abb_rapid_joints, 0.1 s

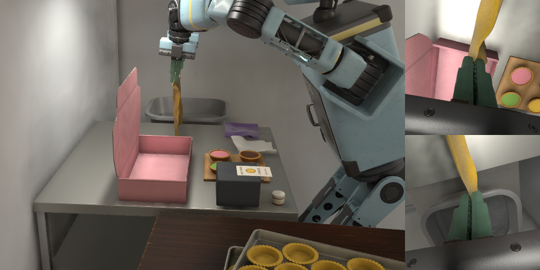R joints 130 36 -91 90 98 -94 -35, 554 -193 237, 11 1 -99, 99 -1 11, 2. L joints 143 9 -112 75 118 -79 -32, 557 24 239, 10 -2 -99, -99 2 -10, 2. Torso joints 433. Base. Camera 458 1451 580, 0 -94 -35, -100 -1 3
T_ROB_R: MoveAbsJ [129.5,36.2,-91.2,90.0,97.8,-94.1,-35.1], vmax, fine, tool0;
T_ROB_R: g_MoveTo 2.0;
T_ROB_L: MoveAbsJ [142.8,8.8,-112.1,74.8,117.8,-78.6,-32.4], vmax, fine, tool0;
T_ROB_L: g_MoveTo 1.9;
Set_torso [432.5];
Set_base [0.0,0.0,0.0];

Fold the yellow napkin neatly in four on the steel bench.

T_ROB_R: MoveAbsJ [129.0,37.3,-91.3,92.7,95.7,-92.2,-33.7], vmax, fine, tool0;
T_ROB_R: g_MoveTo 0.0;
T_ROB_L: MoveAbsJ [142.9,9.5,-112.7,77.8,115.6,-76.0,-30.2], vmax, fine, tool0;
T_ROB_L: g_MoveTo 0.0;
